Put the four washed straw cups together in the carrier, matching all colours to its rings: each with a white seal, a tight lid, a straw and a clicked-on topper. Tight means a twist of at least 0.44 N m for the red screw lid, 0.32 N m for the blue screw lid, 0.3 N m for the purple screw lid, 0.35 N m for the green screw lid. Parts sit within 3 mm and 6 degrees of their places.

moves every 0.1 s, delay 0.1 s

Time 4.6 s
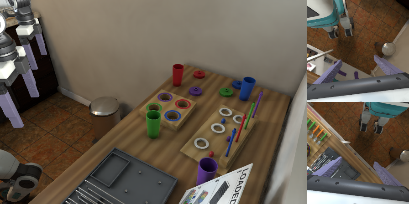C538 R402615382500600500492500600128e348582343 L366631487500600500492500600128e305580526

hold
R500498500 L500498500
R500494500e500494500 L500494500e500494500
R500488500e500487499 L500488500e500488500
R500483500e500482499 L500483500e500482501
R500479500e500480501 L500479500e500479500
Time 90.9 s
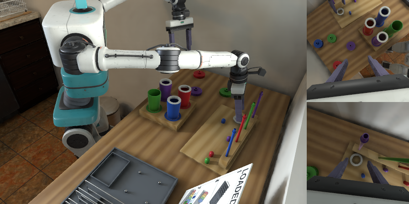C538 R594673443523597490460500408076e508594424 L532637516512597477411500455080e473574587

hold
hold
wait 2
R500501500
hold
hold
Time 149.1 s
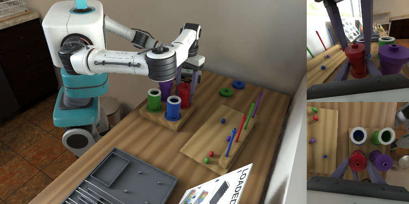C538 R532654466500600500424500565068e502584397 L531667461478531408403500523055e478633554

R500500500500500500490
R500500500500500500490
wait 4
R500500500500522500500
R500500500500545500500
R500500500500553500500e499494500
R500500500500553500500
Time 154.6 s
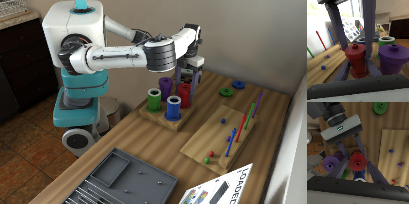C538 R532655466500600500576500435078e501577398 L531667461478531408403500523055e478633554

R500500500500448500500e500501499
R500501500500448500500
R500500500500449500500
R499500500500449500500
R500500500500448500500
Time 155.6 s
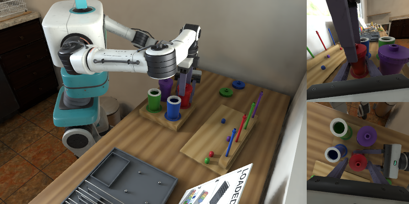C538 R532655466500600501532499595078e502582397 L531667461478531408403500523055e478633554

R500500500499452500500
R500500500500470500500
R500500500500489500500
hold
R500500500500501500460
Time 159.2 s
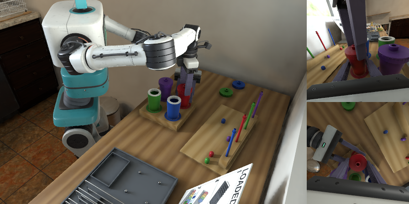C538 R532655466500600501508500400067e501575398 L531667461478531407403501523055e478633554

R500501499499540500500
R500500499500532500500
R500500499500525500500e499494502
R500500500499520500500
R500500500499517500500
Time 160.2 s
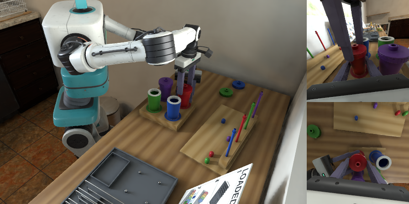C538 R532655466500600500435500424067e500572399 L531667462477531408403500524055e479632553

R500500500500514500500
R500500500500511500500
hold
hold
R501501499500503500515 L502500500500498500523
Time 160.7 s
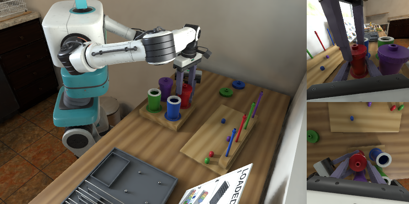C538 R532655466500600500427500432067e500572399 L531667461476531408403500525055e479632553

hold
hold
hold
hold
hold
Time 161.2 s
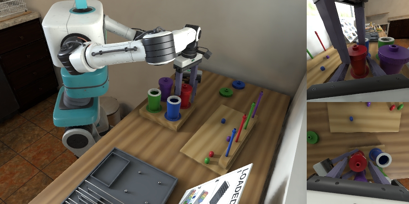C538 R533655465500600500426500433082e500572399 L531666461477531408403500524078e479632553

L500501500
hold
hold
hold
R500493501 L502498508
R500484500 L504494518
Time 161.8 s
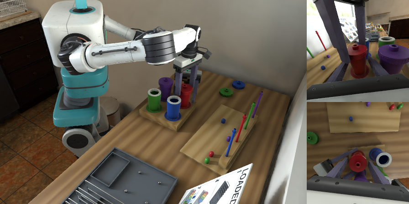C538 R532655466500600500425500434082e500572399 L531667461478531408403500523078e478633554

R500472500 L507489531
R499465500 L509484540
R500470500 L508472534
R500480500 L505460522
R500491500 L502453509
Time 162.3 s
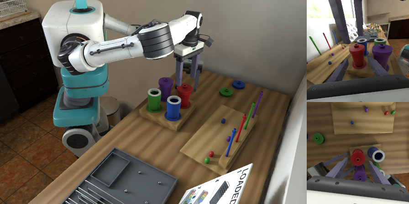C538 R532641466500600500425500434082e498567399 L535659477478531408403500523078e479629563

L500452503
L500462500
R500500500 L500475500499500500500
L500488499
hold
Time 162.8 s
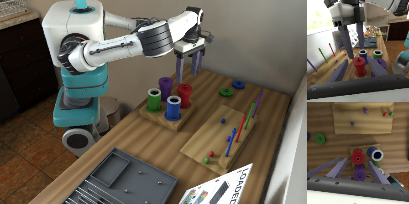C538 R532639466500600500425500434082e498566399 L535637480478532408403500523078e480621569

hold
hold
hold
B500500499
B500500494
B500500485
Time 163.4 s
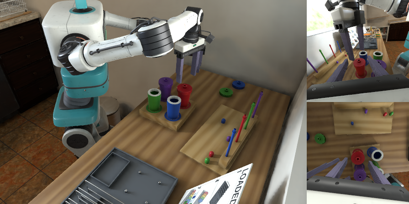C538 R532639465500600500425500434082e498566399 L536637479478531407403500523078e480621569

L500500500 B500500474
R500500499 L500500499 B500500463
R500500498 B500500453
B500500444
L499500499 B500500437
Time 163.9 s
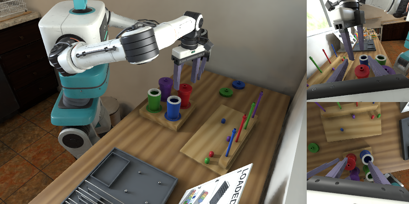C538 R529639449500600500417500444082e487566389 L534637462466531411407500536078e490621560

B500500431
R499500500 B500500426
B500500423
L500500499 B500500422
B500500422
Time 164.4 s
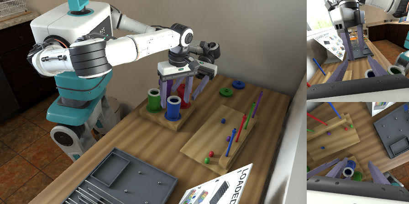C538 R515639417500600500405500469082e460566372 L523637429443531424420500560078e507621536

B500500424
B500500427
B500500432
B500500438
B500500446
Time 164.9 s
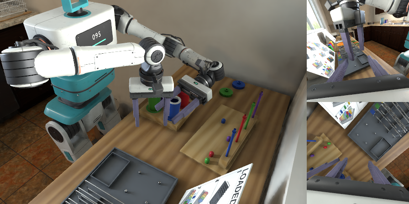C538 R493639391500600500400500496082e426566362 L504637399424531443440500580078e518621506

L501500501 B500500454
B500500464
R501500500 B500500474
R501500501 L501500501 B500500485
R501500501
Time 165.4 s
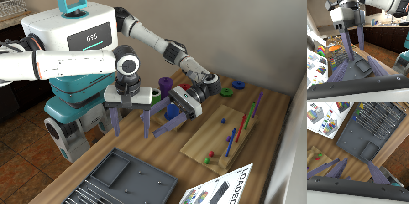C538 R479639380500600500401500511082e406566361 L491637387417531454452500588078e520621488

R501500501
hold
hold
hold
R501495502499498500496 L505501505501497500504
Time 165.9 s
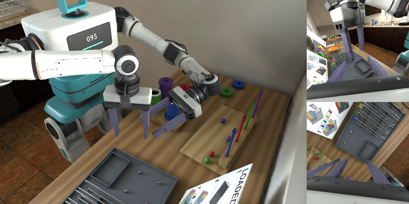C538 R479639380500600500401500511082e406566361 L491637386417531454452500588078e520621488

R503489504497494499500 L512503511502494499500
R506481507495490498500 L521506519503489498500
R507474510493486498500 L527508525505485498500
R508470511492484497500 L531509529505483498500
R508469511492484497500 L531509529505482498500
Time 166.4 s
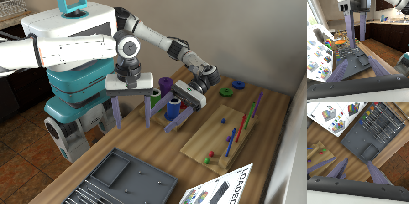C538 R481630383504600492400503493078e407562363 L501639395428537441436497577082e525624503

R508470511492484497500 L531509529506482498500
R508470511492484498500 L531508529506483498500
R509470511492484498500 L531509529506483498500
R509470511492484497500 L531509529505482498500
R510471512492483497500 L531509529505482498500
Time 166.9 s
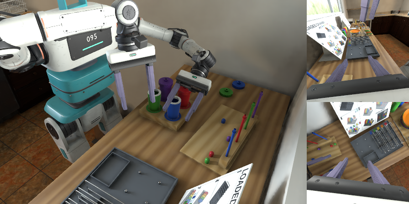C538 R486613389513597479407505463078e409553369 L518644411453546425413493550082e528622531

R510472513492483497500 L531508529506482497500
R511473514492484496500 L531509529506483497500
R511475515492484496500 L532509530506483498500
R512478518493484496500e501488511 L532509531506482498500
R514481521493484496500 L532509531506482498500
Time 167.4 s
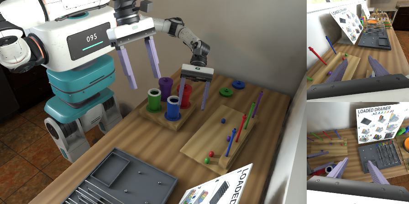C538 R492598397527592471424502435078e411547375 L535649428483556419402494517082e525614552

R515487523494483495500 L532509532506482498500
R517494525495483493500 L533509533506482498500
R516504524496484492500 L533509534506482499500
R515512523497484492500 L534510535505482501500
R514519521499483492500 L534509536505482501500
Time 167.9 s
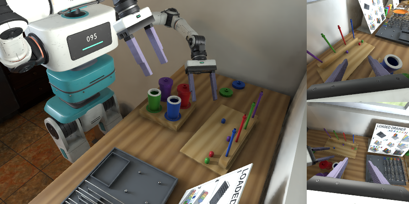C538 R500595410547584473448502415078e412544378 L553654446511565425402497482082e519606566

R512523518500483492500 L533509536505482502500
R510525515501484491500 L532509535505481503500
R509527515501484491500 L532509535505481503500
R508529514501484491500e494522481 L531509535505482504500
R507530512502484491500e493525481 L530509535504482505500
